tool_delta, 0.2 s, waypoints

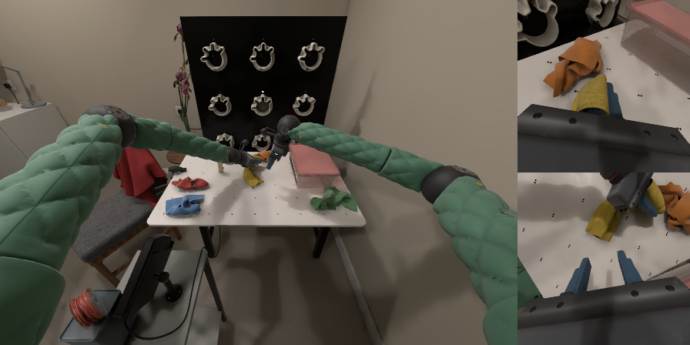R 52 485 724, -31 93 20, 23 -13 96, 47. L 3 588 897, 70 48 53, 60 0 -80, 4. Base. Head 2 36. Camera 635, 0 60 80, 100 0 0

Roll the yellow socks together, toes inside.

R504492522489512531500 L500500500500500500496 B500500500 E496495
